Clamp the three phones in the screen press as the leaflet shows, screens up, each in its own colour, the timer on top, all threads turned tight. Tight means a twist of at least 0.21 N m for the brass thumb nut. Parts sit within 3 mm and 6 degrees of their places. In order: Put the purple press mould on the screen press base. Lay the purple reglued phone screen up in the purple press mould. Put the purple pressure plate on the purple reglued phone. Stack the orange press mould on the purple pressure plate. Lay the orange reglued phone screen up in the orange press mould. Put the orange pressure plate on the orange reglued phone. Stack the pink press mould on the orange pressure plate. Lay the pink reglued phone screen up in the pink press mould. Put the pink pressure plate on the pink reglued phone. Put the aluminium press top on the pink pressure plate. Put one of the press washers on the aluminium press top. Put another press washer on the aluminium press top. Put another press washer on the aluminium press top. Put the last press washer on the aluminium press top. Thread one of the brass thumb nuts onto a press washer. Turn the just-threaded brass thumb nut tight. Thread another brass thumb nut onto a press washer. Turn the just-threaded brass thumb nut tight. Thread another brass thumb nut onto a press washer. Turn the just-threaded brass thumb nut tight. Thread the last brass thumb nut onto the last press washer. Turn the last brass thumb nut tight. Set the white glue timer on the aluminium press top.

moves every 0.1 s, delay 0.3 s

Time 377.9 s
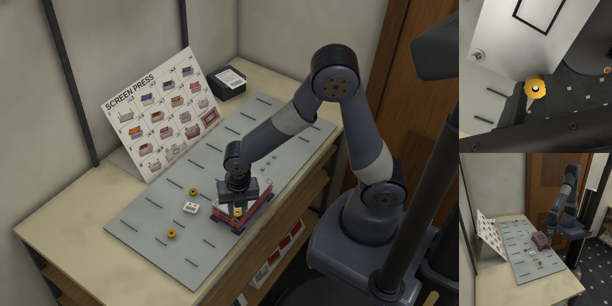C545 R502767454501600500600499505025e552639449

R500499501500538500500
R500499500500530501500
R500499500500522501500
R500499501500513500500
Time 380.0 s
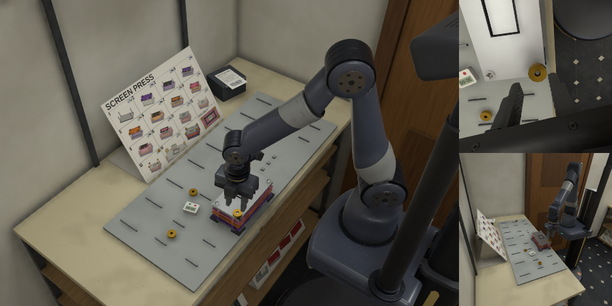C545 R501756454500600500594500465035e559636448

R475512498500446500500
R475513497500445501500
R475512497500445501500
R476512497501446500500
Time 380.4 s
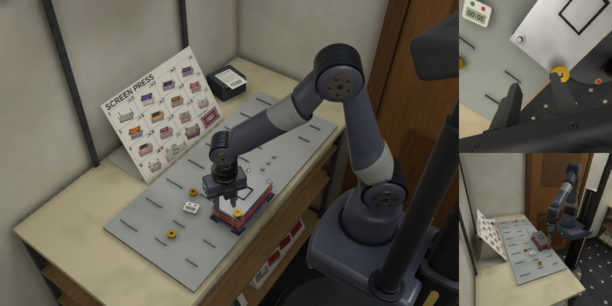C545 R492758453500600500589499545038e552639448

R475512497501445500500
R475512497500445500500
R475512498500446500500
R475513498500445500500
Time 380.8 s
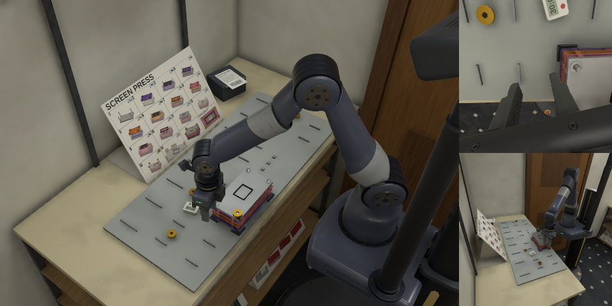C545 R480764452500600500527500596038e541645448

R476513497500445500500
R476512497500445500500
R476511498500446501500
R476511498500447501500
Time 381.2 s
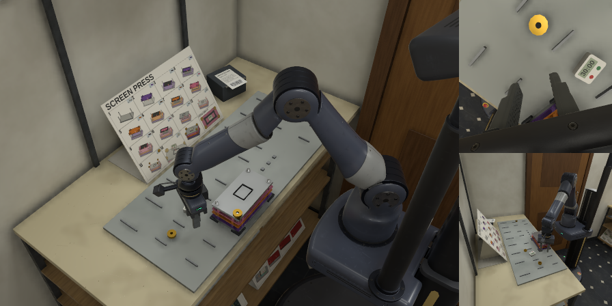C545 R469770450500600500447501585038e532653448

R480510498500455500500
R486507498500468500500
R492503499500481501500
hold
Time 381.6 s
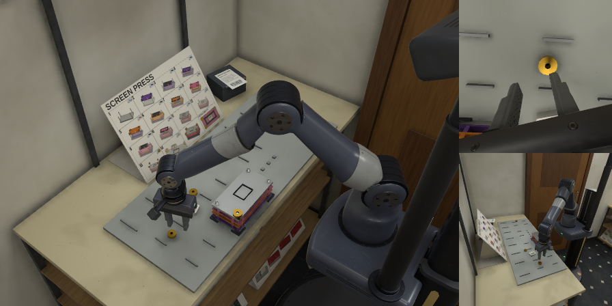C545 R458775449501600499402501519038e523662447

hold
hold
R502507501500500500500
R502515502
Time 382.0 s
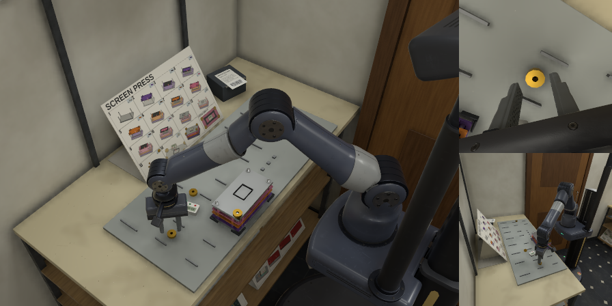C545 R453778449501600499401501487038e520666447

R501517502
R501513501
R502507500
hold
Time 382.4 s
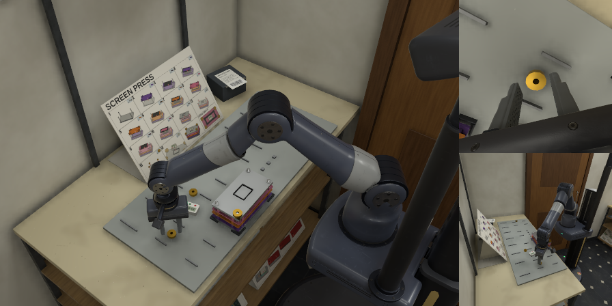C545 R454781449501600499401501487038e519668447

hold
R501499500500500500478
hold
hold
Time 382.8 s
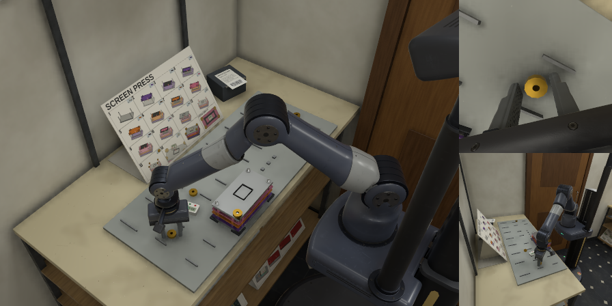C545 R454785449501600499401501487038e517670447

hold
hold
hold
hold
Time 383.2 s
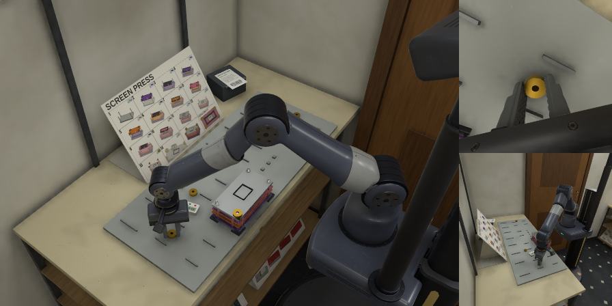C545 R454785449501600499401501487026e517670447

hold
R501490500500497500500
R503480501500492500500
R512470506500482500500
R524465512500473500500
R535467517500470500500
R543472521500470500500
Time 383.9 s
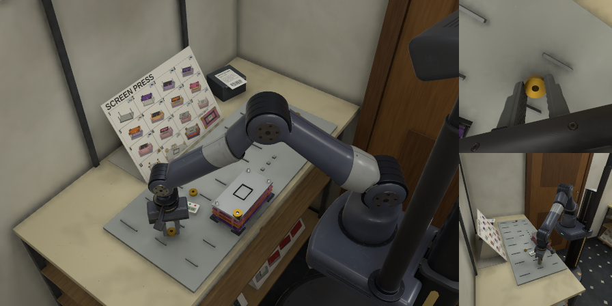C545 R454781449501600499402501481025e519667447

R545476522500471500500
R545478522500471500500
R540483519500473499500
R532490515501477499500
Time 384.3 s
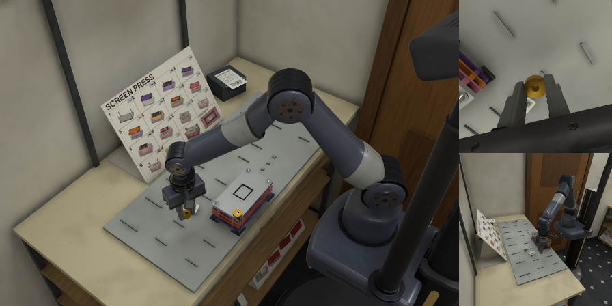C545 R468767456501600499419500442025e532653450

R520501510501486499500
R511509505500495500500
R504508502
R502502501
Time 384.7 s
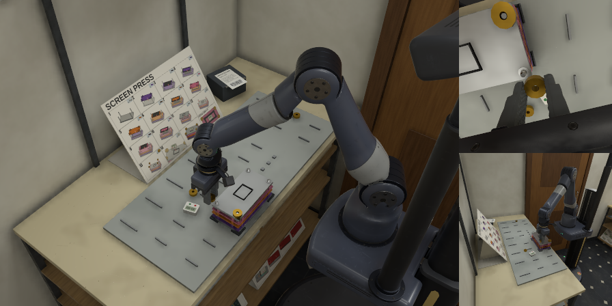C545 R484760464501600499448500415025e545643453

R501499501500500500500
hold
R501500500
R501502500
R500505500
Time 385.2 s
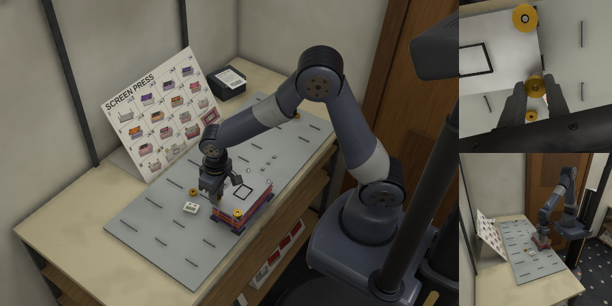C545 R487763466501600500452500412025e545643454

R500506500
R501506500
R501504500
hold
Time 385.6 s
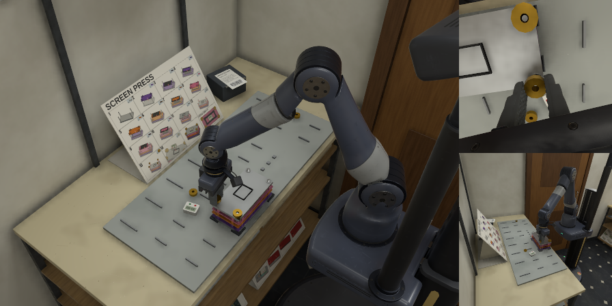C545 R487765465501600499452500412025e544644454

hold
R501500500500521500500
R501500500500543500500
R501500500500552500500
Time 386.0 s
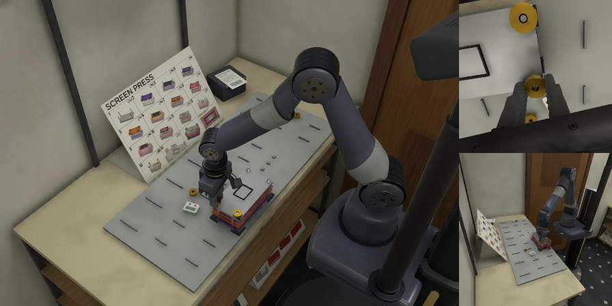C545 R487766465501600499452500412025e543645454

R501500500500554500500
R501500500500555500500
R501500500500554500500
R501500500500555500500
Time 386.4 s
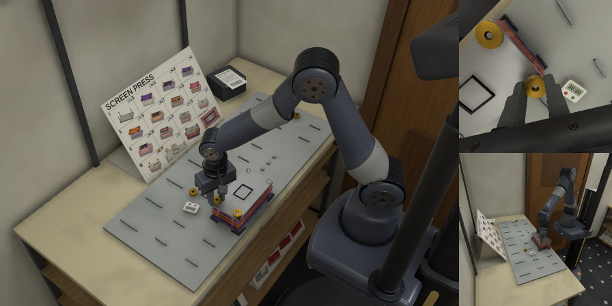C545 R487766465501600499410501457025e543645454

R501500500500554499500
R501500500500556499500
R501500500500554500500
R501500500500555500500
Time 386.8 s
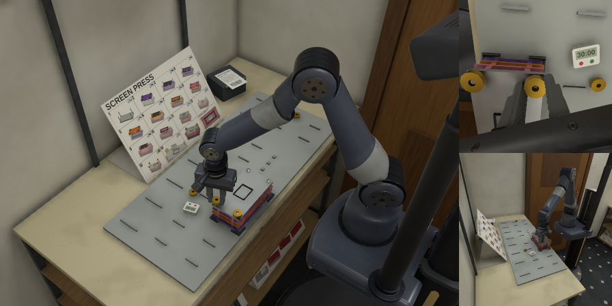C545 R487766465501600499408501538025e543645454

R501500500500556499500
R501499500500555499500
R501499500500554500500
R501499500500554500500
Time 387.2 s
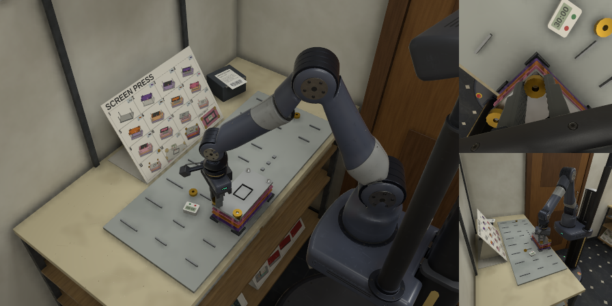C545 R487766465501600499466501594025e543645454

R501499500500555500500
R501499500500555500500
R501499500501554500500
R501499501501554500500
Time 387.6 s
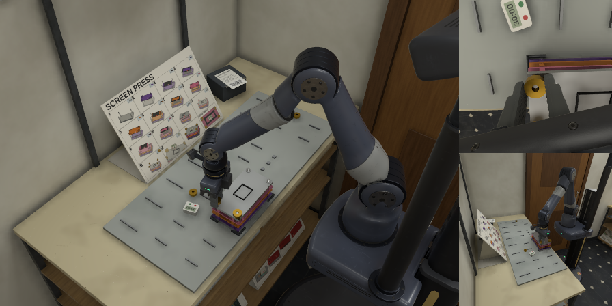C545 R487766465501600499547500588025e543645454

R501499501500555500500
R501499501500555499500
R501499500500554499500
R501499500500555500500
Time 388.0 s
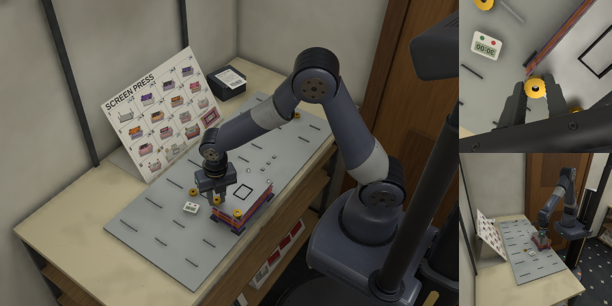C545 R487766465501600499597499525025e543645454

R501499500500555500500
R501499501500556499500
R501499501500555499500
R501499500500552500500
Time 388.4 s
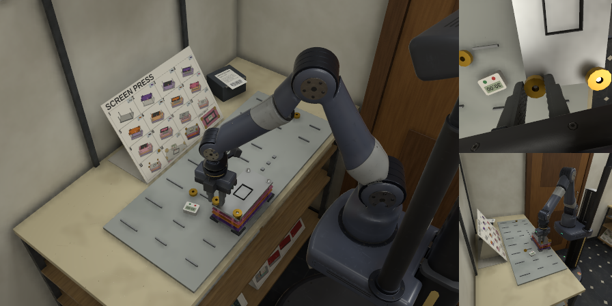C545 R487766465501600499584499446025e543645454

R501499500500548500500
R501499500500529500500
R501499500500510500500
hold
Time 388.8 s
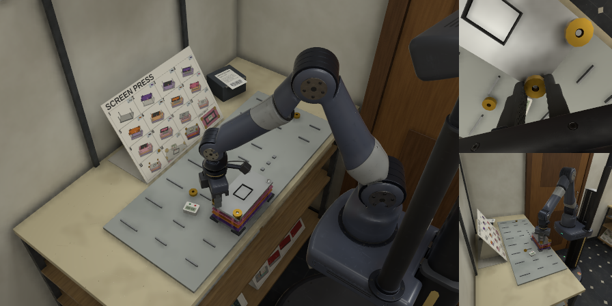C545 R487766465501600499518499402025e543645454

hold
R501499500500500500510
R501499500500500500508
hold
hold
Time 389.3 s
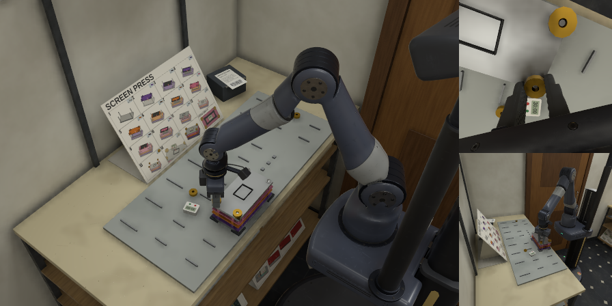C545 R487766465501600499501499400025e543645454

R501499501500492500500
R501499501500478500500
R501500500500464500500
R501500500500452500500
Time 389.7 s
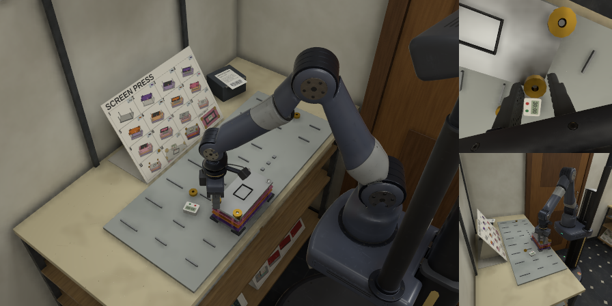C545 R487766465501600499501499400033e543645454

R501499500500447500500
R501499501500445500500
R501499501500445500500
R501500500499445500500
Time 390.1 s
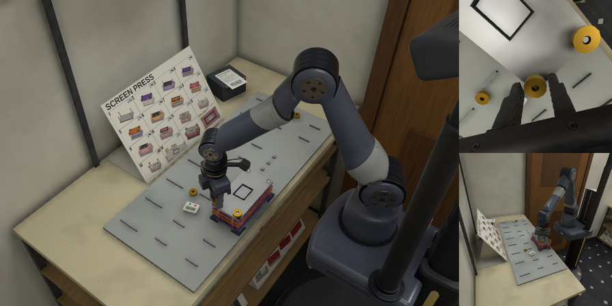C545 R487766465501600499549499413033e543645454

R501500500499445500500
R501499501500445500500
R501499500500446500500
R502499500499445500500
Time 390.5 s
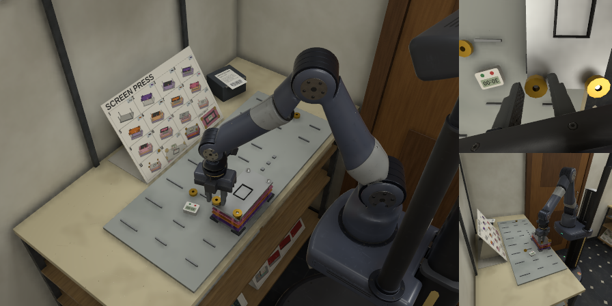C545 R487766465501600500597499478033e543645454

R501500500499444500500
R501499500500446500500
R501499500500445500500
R501499501500445500500
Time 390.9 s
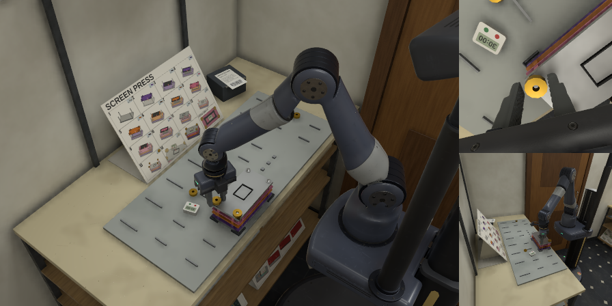C545 R487766465501600499582499558033e543645454

R501500501500445500500
R501500500499445500500
R501499500499446500500
R501499501500445500500
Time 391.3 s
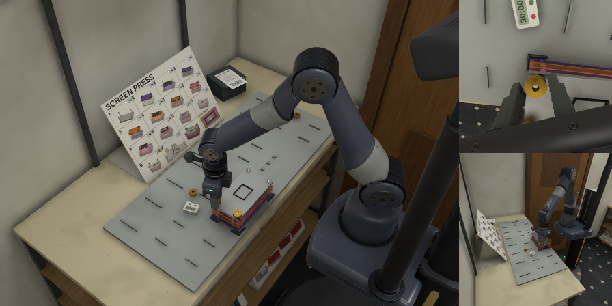C545 R487766465501600500512500599033e543645454

R501499500500446500500
R501500500500446500500
R501500500499449501500
R501499500499457500500
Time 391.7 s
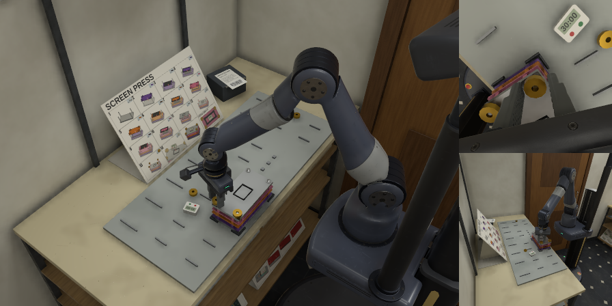C545 R487766465502600500434501576033e543645454

R501499501500470500500
R501500500500486500500
hold
R501500500
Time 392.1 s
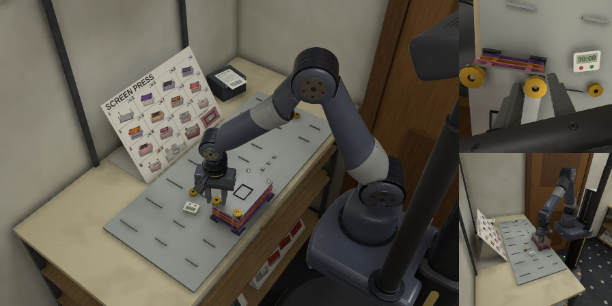C545 R487766465502600499401502511033e543645454

R501500501500501501480
hold
R501499500500500500500
R501499500
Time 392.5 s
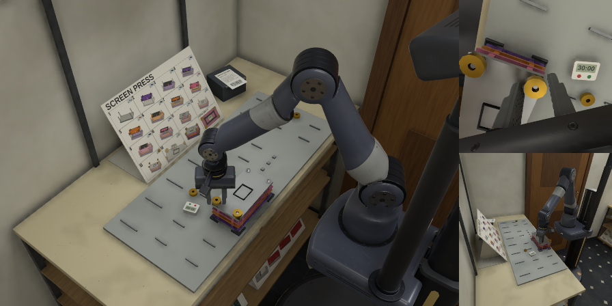C545 R487766465502600499400502499033e543645454

R501499500500502500500
R501499500500515500500
R501499500500530500500
R501499500500542500500
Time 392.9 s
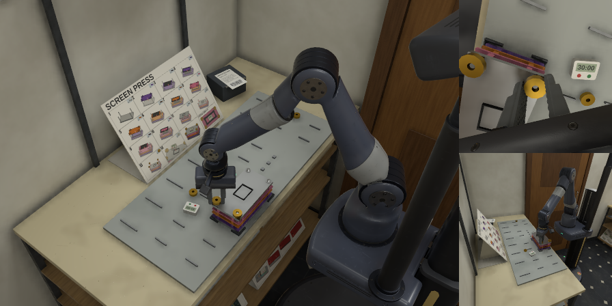C545 R487766465501600499400501499025e543645454

R501499500500551500500
R501499500501555500500
R501499500501556499500
R501499500500555500500
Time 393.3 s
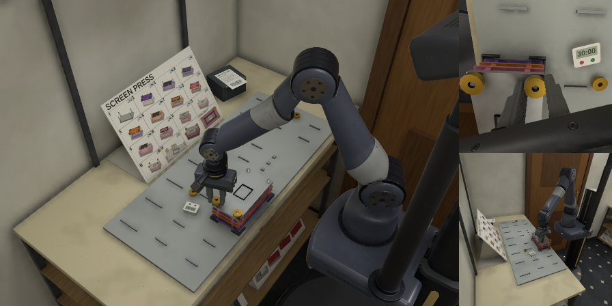C545 R487766465501600499408501539025e543645454

R501499500500554500500
R500499500500554500500
R500499500500554500500
R500499500501555500500
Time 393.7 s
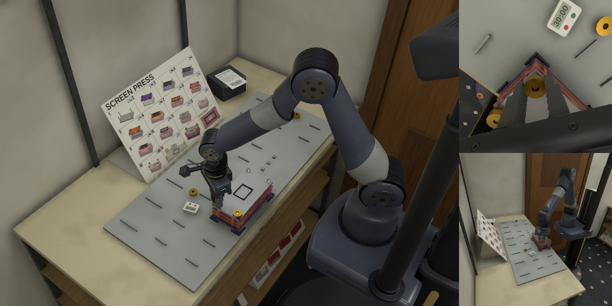C545 R487766465501600499467501594025e543645454

R501499501501554500500
R501499501501556500500
R501499501501555500500
R501498501501555500500
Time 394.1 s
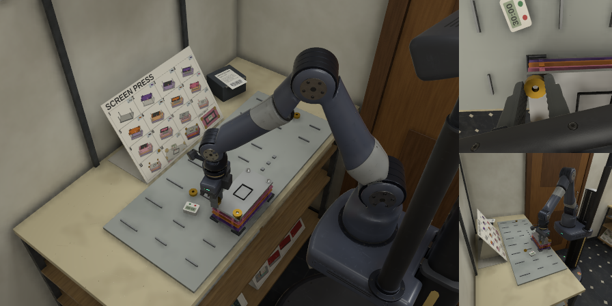C545 R487766465501600499547500588025e543645454

R501498501501554500500
R501498501501555500500
R501498501501555499500
R501498501500554499500
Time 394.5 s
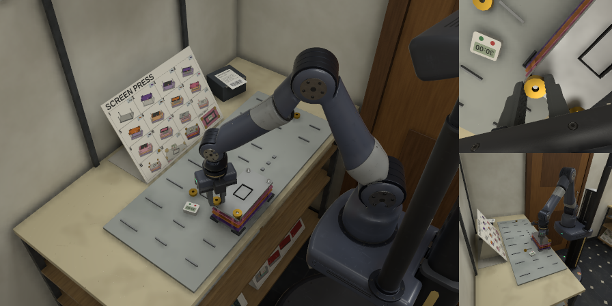C545 R487767465501600499597499524025e543645454

R501498501500556500500
R501498501500555500500
R501498501500554500500
R501498501500547500500
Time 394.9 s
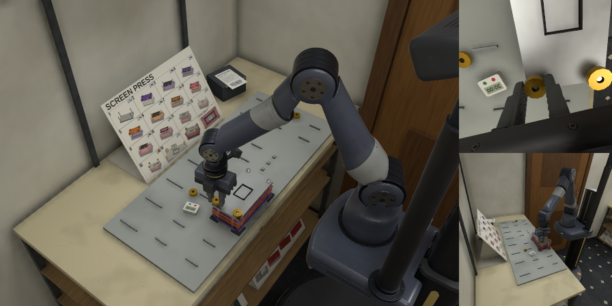C545 R487767465501600499583499444025e543645454

R501498500500537499500
R501498500500521499500
hold
R501498500500501500500
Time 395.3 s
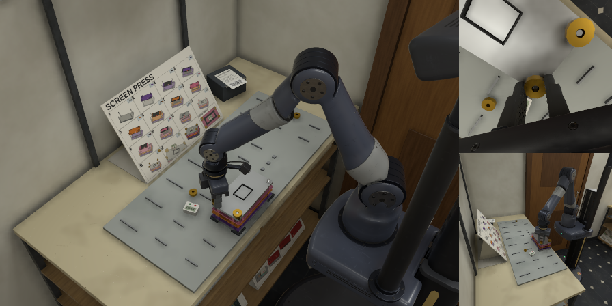C545 R487767465501600499519499402025e543645455

hold
R501498501500500500510
R501498501500500500508
hold
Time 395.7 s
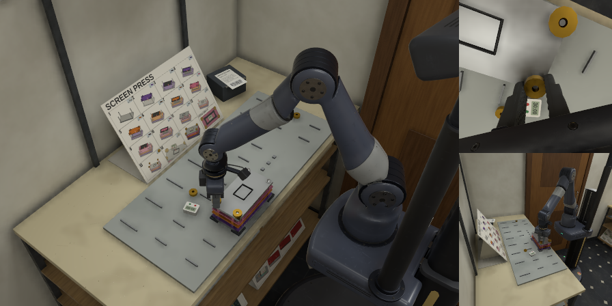C545 R487767465501600499501499400025e543645455

hold
R502500500500497500500
R502500500500485500500
R501499500500471500500
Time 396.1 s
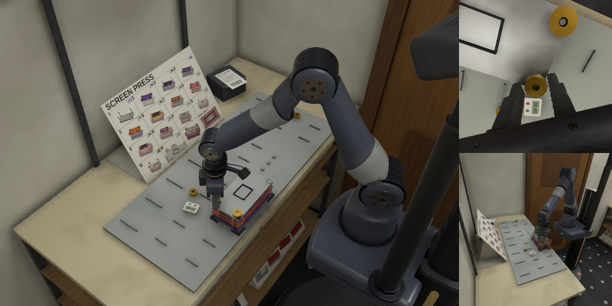C545 R487766465501600499501499400033e543645455

R501499500500457500500
R501499500500448500500
R501500500500447500500
R501500500499446500500
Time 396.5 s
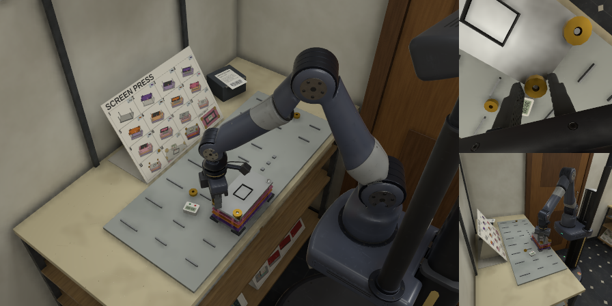C545 R487766465501600499532499405033e543645454

R501499500499445500500
R501499501500445500500
R501499501500444500500
R501500500499446500500
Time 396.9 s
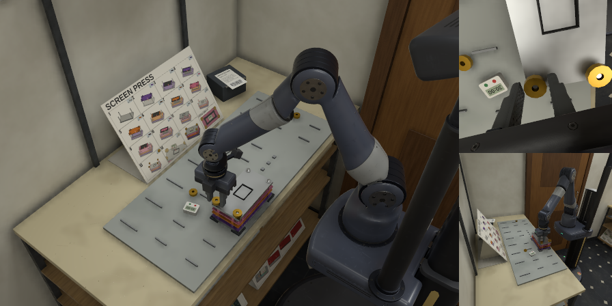C545 R487766465502600499591498458033e543645454

R501500500499446500500
R501499500500445500500
R501499500500445500500
R501499500499446500500
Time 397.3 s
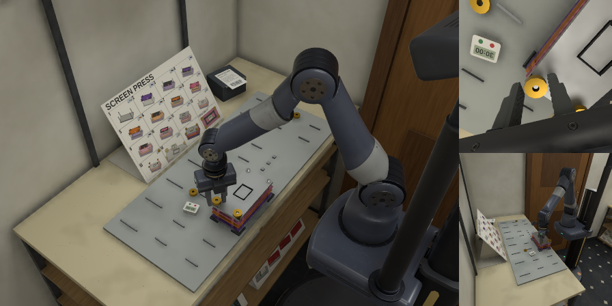C545 R487766465501600499592499539033e543645454

R501499501499445500500
R501499501500445500500
R501500500500446500500
R501500500500445500500
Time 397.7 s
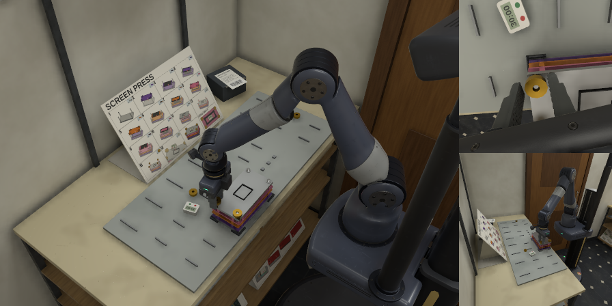C545 R487766465502600499532500595033e543645454

R501499501499444500500
R501499500499445500500
R501499500500446501500
R501500500500447501500
